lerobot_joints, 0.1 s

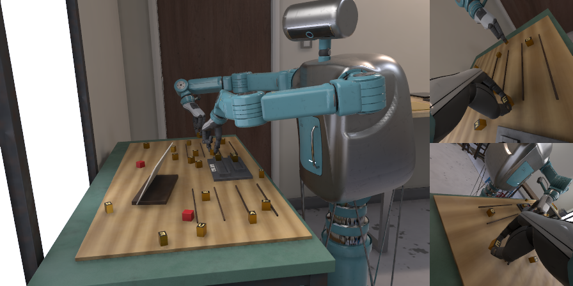R joints 97 58 -90 47 120 -109 -124, 482 -477 57, 0 0 -100, -45 89 0, 8, tips 15 29 124, 15 61 125, 7 44 63. L joints 95 -10 -92 81 59 -60 43, 450 -215 42, 0 0 -100, -57 82 0, 8, tips 16 -31 124, 16 -63 125, 7 -44 70. Torso joints 227. Base. Camera 587 1141 401, -10 -97 -24, -99 12 -4
{"right_j1.pos": 97.3, "right_j2.pos": 57.7, "right_j3.pos": -89.8, "right_j4.pos": 46.5, "right_j5.pos": 120.5, "right_j6.pos": -108.5, "right_j7.pos": -124.3, "right_grip.pos": 9, "right_thumb_x.pos": 15.2, "right_thumb_y.pos": 29.3, "right_thumb_z.pos": 124.3, "right_index_x.pos": 15.5, "right_index_y.pos": 61.1, "right_index_z.pos": 125.4, "right_middle_x.pos": 6.7, "right_middle_y.pos": 44.2, "right_middle_z.pos": 62.9, "left_j1.pos": 94.5, "left_j2.pos": -10.3, "left_j3.pos": -91.7, "left_j4.pos": 80.8, "left_j5.pos": 58.8, "left_j6.pos": -59.6, "left_j7.pos": 43.3, "left_grip.pos": 8, "left_thumb_x.pos": 15.6, "left_thumb_y.pos": -30.6, "left_thumb_z.pos": 123.8, "left_index_x.pos": 15.8, "left_index_y.pos": -62.6, "left_index_z.pos": 125.3, "left_middle_x.pos": 6.7, "left_middle_y.pos": -44.2, "left_middle_z.pos": 70.5, "t1.pos": 226.8, "forward.pos": 0.0, "left.pos": 0.0, "turn_left.pos": 0.0}

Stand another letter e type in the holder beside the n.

{"right_j1.pos": 97.3, "right_j2.pos": 57.8, "right_j3.pos": -89.8, "right_j4.pos": 46.6, "right_j5.pos": 120.5, "right_j6.pos": -108.5, "right_j7.pos": -124.3, "right_grip.pos": 0, "right_thumb_x.pos": 16.1, "right_thumb_y.pos": 40.9, "right_thumb_z.pos": 121.4, "right_index_x.pos": 17.3, "right_index_y.pos": 49.6, "right_index_z.pos": 121.7, "right_middle_x.pos": 6.6, "right_middle_y.pos": 44.2, "right_middle_z.pos": 62.8, "left_j1.pos": 95.7, "left_j2.pos": -10.3, "left_j3.pos": -90.5, "left_j4.pos": 81.2, "left_j5.pos": 60.0, "left_j6.pos": -60.8, "left_j7.pos": 42.9, "left_grip.pos": 0, "left_thumb_x.pos": 16.7, "left_thumb_y.pos": -41.2, "left_thumb_z.pos": 120.7, "left_index_x.pos": 17.4, "left_index_y.pos": -51.4, "left_index_z.pos": 121.9, "left_middle_x.pos": 6.7, "left_middle_y.pos": -44.2, "left_middle_z.pos": 68.3, "t1.pos": 226.8, "forward.pos": 0.0, "left.pos": -0.1, "turn_left.pos": 0.0}
